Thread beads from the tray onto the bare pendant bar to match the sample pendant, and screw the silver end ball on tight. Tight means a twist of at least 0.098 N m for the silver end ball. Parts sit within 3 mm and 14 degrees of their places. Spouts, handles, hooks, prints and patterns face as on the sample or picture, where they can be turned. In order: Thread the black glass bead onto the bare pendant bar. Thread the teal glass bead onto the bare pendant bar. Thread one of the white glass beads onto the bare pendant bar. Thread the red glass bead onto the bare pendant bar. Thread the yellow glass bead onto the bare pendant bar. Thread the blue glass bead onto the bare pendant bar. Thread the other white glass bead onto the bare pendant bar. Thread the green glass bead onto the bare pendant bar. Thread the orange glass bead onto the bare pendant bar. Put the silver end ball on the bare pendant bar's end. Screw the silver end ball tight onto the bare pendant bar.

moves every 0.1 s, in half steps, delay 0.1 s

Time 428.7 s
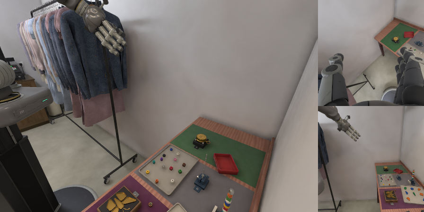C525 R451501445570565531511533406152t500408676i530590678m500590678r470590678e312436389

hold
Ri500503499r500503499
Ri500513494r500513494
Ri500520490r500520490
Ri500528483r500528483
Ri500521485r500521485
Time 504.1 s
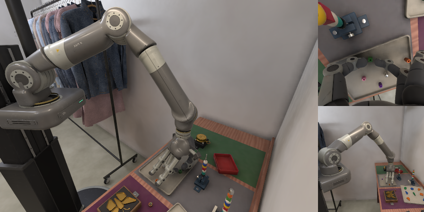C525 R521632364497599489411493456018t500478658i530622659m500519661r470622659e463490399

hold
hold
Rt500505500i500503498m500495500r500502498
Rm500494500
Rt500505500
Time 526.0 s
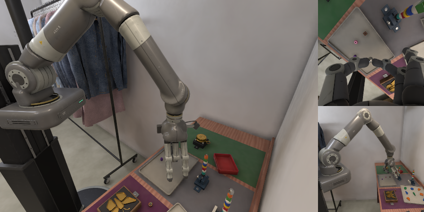C525 R514609365500600500518500402006t500483658i530595676m500513660r470607671e449468384

R524472490500464500500
R524472490500464500500
R526474489500464500500
R526474487500464500500
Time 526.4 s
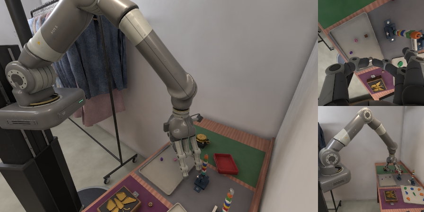C525 R520603363500600500545499411006t500483658i530595676m500513660r470607671e448468381

R526476487501464502500
R526476487501464502500
R526476489502462499500
R526476487502462499500
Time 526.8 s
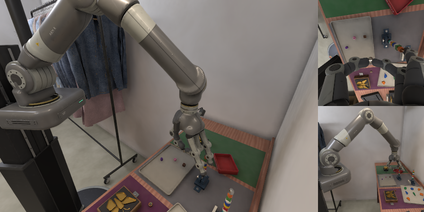C525 R526598360500600500569500428006t500483658i530595676m500513660r470607671e449469376

R526476487500464500500
R528478489500464500500
R530478488499464498500
R529480486499464498500
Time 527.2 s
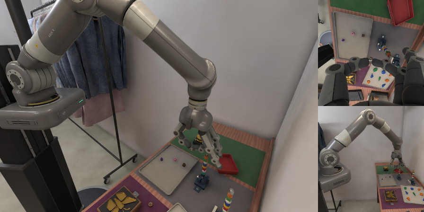C525 R532593357500600500587500450006t500483658i530595676m500513660r470607671e450471373

R527480487500464500500
R529482486500462500500
R531484486500462500500
R531488486500466500500
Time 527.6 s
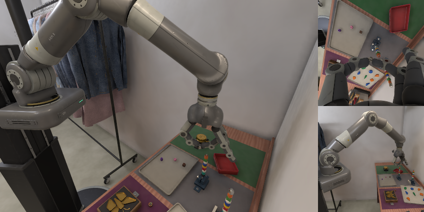C525 R538588354500600500598500478006t500483658i530595676m500513660r470607671e452475369

R526500487500476500500
R518510491500488500500
R509510496
R504502499499498498500
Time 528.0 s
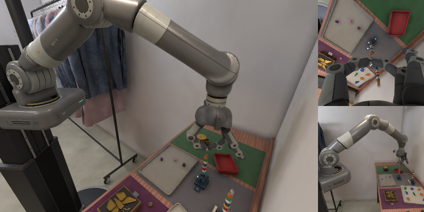C525 R543589352499600500599501490006t500483658i530595676m500513660r470607671e455479368

R500500500
hold
hold
hold
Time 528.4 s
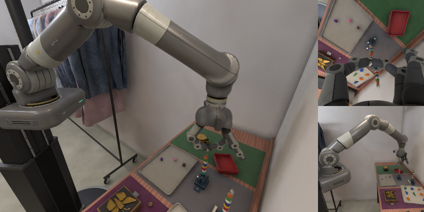C525 R543590352500600500600500491006t500483658i530595676m500513660r470607671e454479367

hold
R501506502
R502512501
R502514499
R502510499
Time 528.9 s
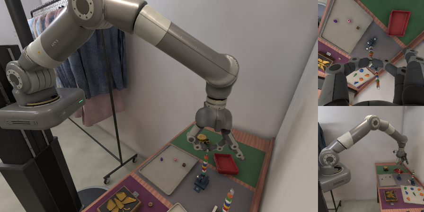C525 R543591352500600500600500490006t500483658i530595676m500513660r470607671e455480367

R500510500
R500510500
R500510500
R498508501
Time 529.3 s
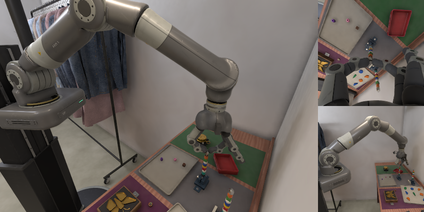C525 R543594352500600500600500490006t500483658i530595676m500513660r470607671e456481367

R498506501
hold
hold
R500500500500512500500t500505498m500492496r500501499
